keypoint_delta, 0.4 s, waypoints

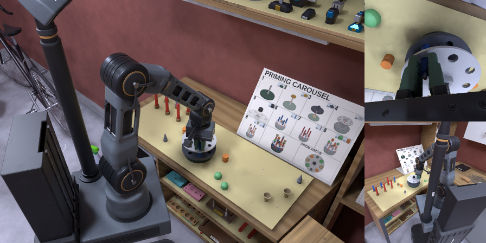R 53 818 846, 1 100 0, -96 1 29, 12. Base. Camera 922, -1 64 77, 100 2 0

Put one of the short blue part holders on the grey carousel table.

R499504500515500495486500504
